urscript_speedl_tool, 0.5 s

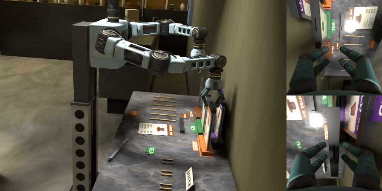R 375 531 1415, 0 100 -1, 100 0 -9, 38, tips 19 -27 130, 19 27 131, -19 27 131, -19 -27 131. L 337 443 1713, 1 100 0, -100 1 8, 25, tips 19 21 131, 19 -21 131, -19 -21 131, -19 21 131. Base. Camera 782, 2 34 94, 100 -5 0

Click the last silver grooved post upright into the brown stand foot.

speedl(in_tool([0.000, 0.000, -0.059, 0.00, 0.00, 0.00]), a=5) # right
rq_move(168) # right
set_thumb([0.000, 0.001, 0.002]) # right
set_index([0.000, 0.000, 0.000]) # right
set_middle([0.000, 0.000, 0.000]) # right
set_ring([0.000, 0.000, 0.000]) # right
speedl(in_tool([0.000, 0.000, 0.000, 0.00, 0.00, 0.00]), a=5) # left
rq_move(196) # left
set_thumb([0.000, 0.000, 0.000]) # left
set_index([0.000, 0.000, 0.000]) # left
set_middle([0.000, 0.000, 0.000]) # left
set_ring([0.000, 0.000, 0.000]) # left
set_base([0.000, 0.000, 0.000])
